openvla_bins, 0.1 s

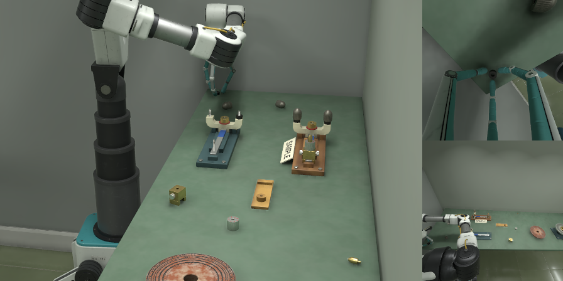R 22 -185 2384, 2 89 46, -97 12 -19, 31, tips 0 -22 200, 19 11 200, -19 11 200. Base. Camera 795, -1 -92 -40

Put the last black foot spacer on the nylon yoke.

128 128 128 128 128 128 34 128 133 128 124 126 128 132 126 128 128 128 128
